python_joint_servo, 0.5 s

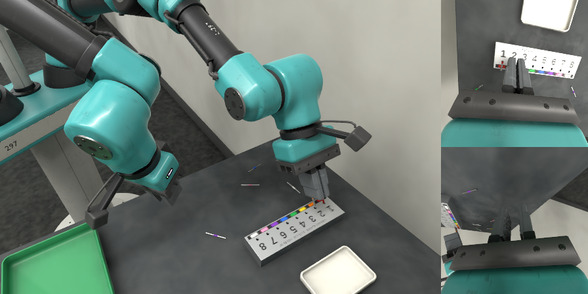R joints -10 50 88 -4 40 96, 694 -119 71, 4 30 -95, -99 -10 -7, 17. L joints -15 74 43 -18 39 -5, 913 24 65, 45 -23 -87, -45 -89 0, 2. Camera 995 -351 467, -46 62 -64, 83 56 -6
right.servo_j([-0.174, 0.865, 1.544, -0.072, 0.700, 1.681])
right.gripper.move(0.017)
left.servo_j([-0.255, 1.300, 0.755, -0.315, 0.681, -0.093])
left.gripper.move(0.002)

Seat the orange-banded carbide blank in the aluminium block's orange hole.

left.servo_j([-0.253, 1.323, 0.718, -0.309, 0.695, -0.102])
left.gripper.move(0.000)
